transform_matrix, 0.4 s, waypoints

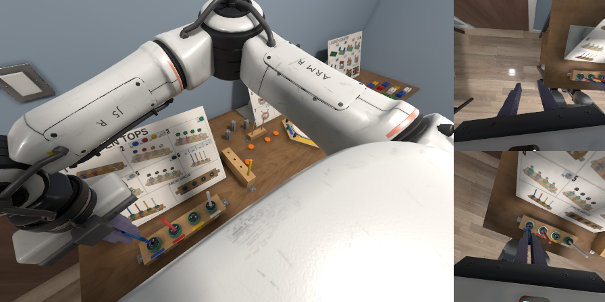R 317 95 183, 0 0 -100, 24 -97 0, 8. L 340 410 308, 0 0 -100, 20 -98 0, 44. Base. Head -34 51. Camera 133 -43 566, 52 -36 -77, -56 -83 0
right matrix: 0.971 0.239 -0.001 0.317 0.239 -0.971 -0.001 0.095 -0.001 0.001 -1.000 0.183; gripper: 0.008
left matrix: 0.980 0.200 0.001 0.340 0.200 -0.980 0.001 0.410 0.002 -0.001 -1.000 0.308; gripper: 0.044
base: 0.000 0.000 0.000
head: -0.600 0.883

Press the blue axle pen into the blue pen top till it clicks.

right matrix: 0.971 0.238 0.000 0.317 0.238 -0.971 -0.001 0.095 0.000 0.001 -1.000 0.171; gripper: 0.000
head: -0.598 0.884
